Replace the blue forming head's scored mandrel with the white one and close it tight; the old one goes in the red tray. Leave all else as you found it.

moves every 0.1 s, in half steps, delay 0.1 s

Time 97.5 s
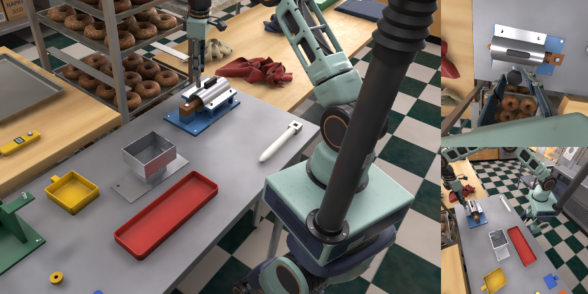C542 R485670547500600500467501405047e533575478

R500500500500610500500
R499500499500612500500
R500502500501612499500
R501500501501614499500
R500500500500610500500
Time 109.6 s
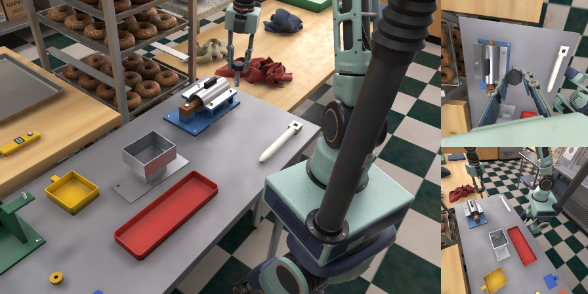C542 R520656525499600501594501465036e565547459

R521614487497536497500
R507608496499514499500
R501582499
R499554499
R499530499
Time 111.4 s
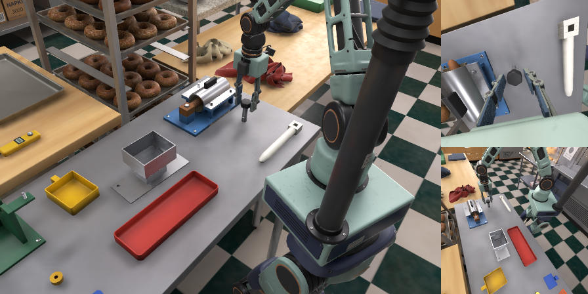C542 R527687521500600500579500438055e562555469

hold
R500492500
R500474500
R499448501
R494418506
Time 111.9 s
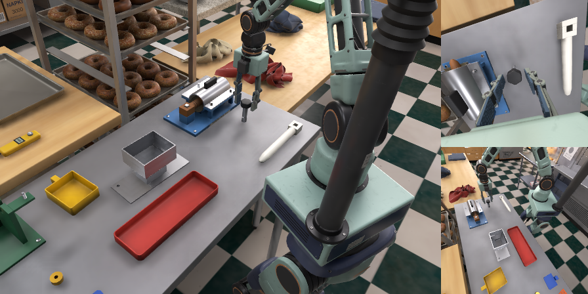C542 R527684521500600500579500438054e562554468

R479408513500500500486
R450424529
R423450545
R405478555
R402502555
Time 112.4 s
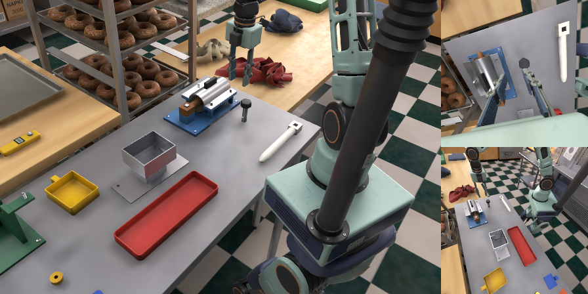C542 R517664527499600500579501438040e561551464

R409526551
R427544541
R464558523
R489558509
R499544501
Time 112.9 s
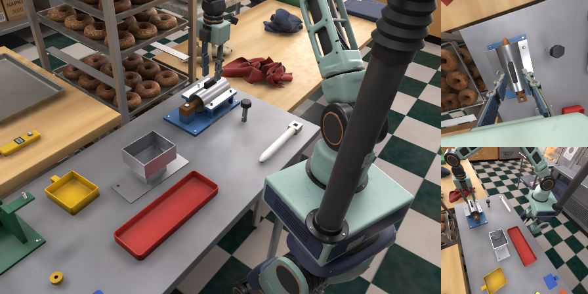C542 R496672539500600499579499438040e548566478

R500528500501500501460
R500512500
hold
hold
hold
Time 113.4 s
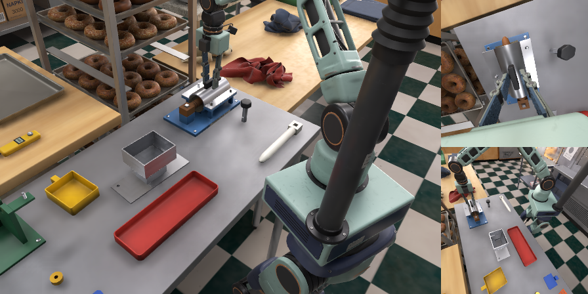C542 R496678539500600500579500438023e547569480

hold
hold
hold
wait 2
R500482500
R501464499
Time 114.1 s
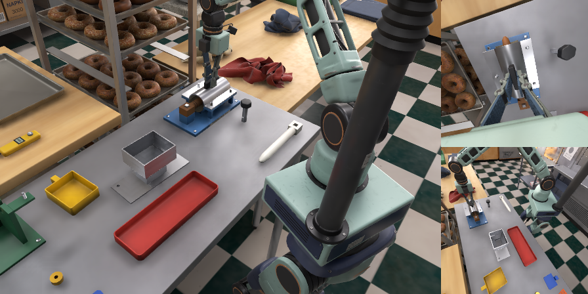C542 R496678539499600500579500438014e547568479

R503444494
R507438479
R518450442
R528470402
R536486382
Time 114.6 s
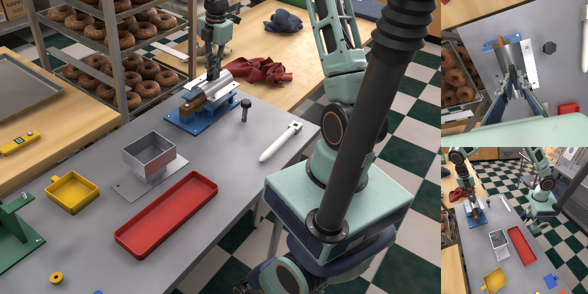C542 R499666530499600500579501438014e551560472

R538494378
R536498379497500497500
R535504381
R531532399
R526566419
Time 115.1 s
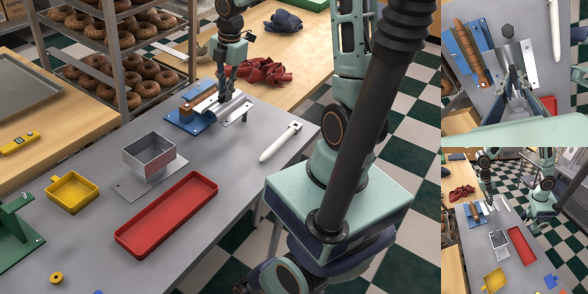C542 R508666498500600501579501438014e559544450

R515592453
R504598484
R500580497
R500552500
R500530500
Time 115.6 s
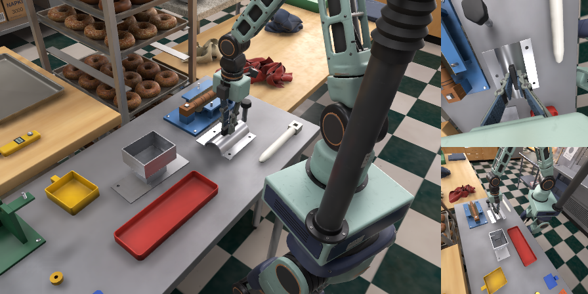C542 R511690489500600500579500438014e553549457

R500516500
R501506499
hold
hold
R500498500
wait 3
R500500500500500500516
hold
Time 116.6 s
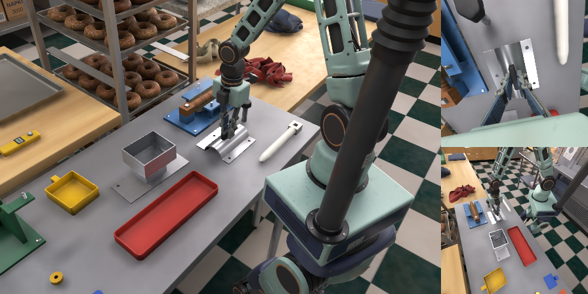C542 R511693489500600500579500438014e551551459

hold
hold
hold
hold
R500492500500500500524
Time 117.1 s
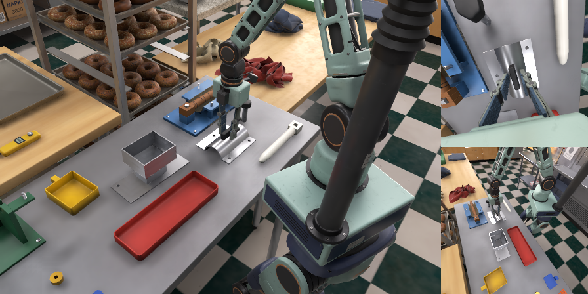C542 R511693489500600500579500438030e551551460

R500470500
R494444503
R483418512
R462414527500500500500
R433442549
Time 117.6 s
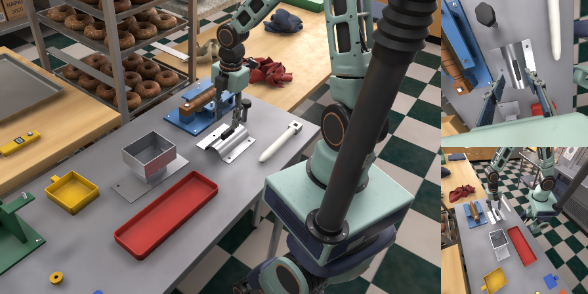C542 R509679491500600500579500438054e556546453

R410476566
R399496575
R403508574
R409528568
R427548555
